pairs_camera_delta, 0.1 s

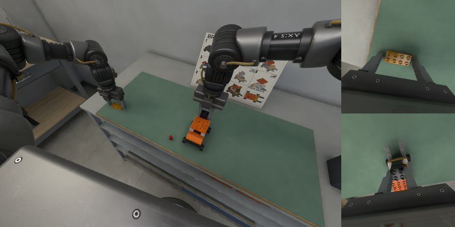R 142 0 572, 0 62 79, 88 37 -29, 30. L -287 -45 739, 0 62 78, 95 24 -19, 78. Base. Head 19 52. Camera 584, 0 -62 -78

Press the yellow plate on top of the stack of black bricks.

R: position x=+0 y=+5 z=+5 rotation rx=-0.5 ry=+0.0 rz=+0.0 grip=-29 | L: position x=+0 y=+0 z=+0 | base forward=+0 left=+0 turn_left=+0.0
